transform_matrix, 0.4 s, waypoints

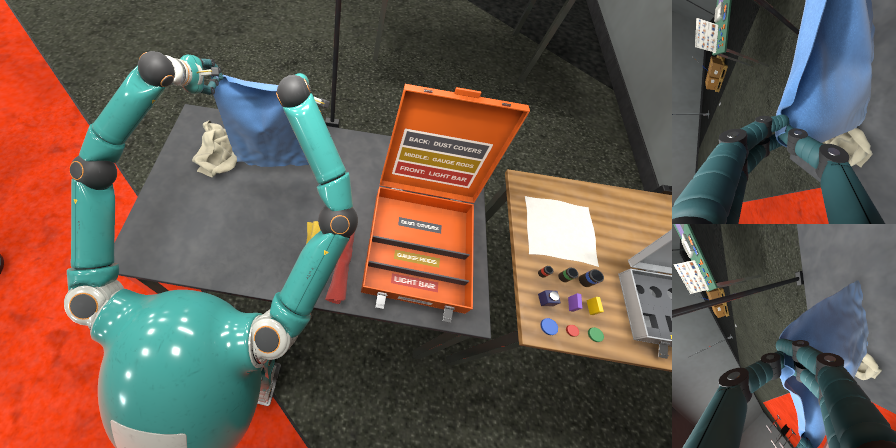R 707 -173 436, 74 14 -66, -68 16 -72, 0, tips 0 0 144, 12 0 146, -12 2 145. L 713 70 435, 73 -15 -66, -68 -16 -72, 0, tips 0 1 145, 12 -3 146, -12 -5 147. Base. Camera -39 -367 1124, 46 3 -89, 17 -99 5
right matrix: -0.009 -0.677 0.736 0.707 -0.978 0.160 0.135 -0.173 -0.209 -0.719 -0.663 0.436; gripper: 0.000; thumb: 0.000 0.000 0.144; index: 0.012 0.000 0.146; middle: -0.012 0.002 0.145
left matrix: 0.002 -0.679 0.734 0.713 -0.976 -0.161 -0.146 0.070 0.217 -0.716 -0.663 0.435; gripper: 0.000; thumb: 0.000 0.001 0.145; index: 0.012 -0.003 0.146; middle: -0.012 -0.005 0.147
base: 0.000 0.000 0.000

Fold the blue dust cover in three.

right matrix: -0.009 -0.677 0.736 0.707 -0.978 0.158 0.134 -0.173 -0.207 -0.719 -0.663 0.435; thumb: 0.000 0.025 0.127; index: 0.012 -0.022 0.133; middle: -0.012 -0.018 0.134
left matrix: 0.002 -0.680 0.734 0.713 -0.976 -0.160 -0.146 0.070 0.216 -0.716 -0.664 0.435; gripper: 0.001; thumb: 0.000 -0.027 0.125; index: 0.012 0.018 0.134; middle: -0.012 0.018 0.134
